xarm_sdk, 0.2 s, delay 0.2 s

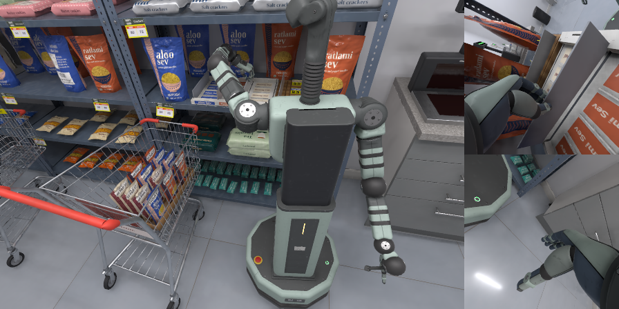R -213 -355 482, -19 -13 -97, 94 -30 -15, 81, tips 13 -10 103, 18 89 104, 3 90 105, -11 90 102. L 612 232 998, 24 -12 -96, 25 97 -6, 0, tips 12 -32 104, 19 -44 105, 4 -43 105, -8 -37 46. Base. Camera -725 169 1631, 74 11 -67, 8 -99 -8
right.set_servo_cartesian([-213.2, -354.8, 481.9, -171.5, 10.2, 73.9])
right.set_gripper_position(850)
right.move_thumb(12.5, -10.4, 103.3)
right.move_index(17.7, 89.0, 104.3)
right.move_middle(3.3, 89.6, 105.3)
right.move_ring(-10.5, 89.9, 102.2)
left.set_servo_cartesian([611.6, 232.3, 997.7, -176.7, 15.3, 166.4])
left.set_gripper_position(0)
left.move_thumb(11.5, -31.7, 104.0)
left.move_index(18.9, -44.4, 105.0)
left.move_middle(4.3, -43.4, 105.4)
left.move_ring(-8.3, -36.5, 46.5)
base.move(0.0, 0.0, 0.0)

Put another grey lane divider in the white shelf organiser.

right.set_servo_cartesian([-213.1, -354.8, 481.8, -171.5, 10.2, 73.9])
left.set_servo_cartesian([612.4, 232.1, 991.3, -176.7, 14.3, 166.3])
left.move_thumb(9.5, -41.7, 101.0)
left.move_index(18.4, -40.7, 103.7)
left.move_middle(4.7, -37.3, 102.8)
left.move_ring(-8.3, -36.1, 46.5)
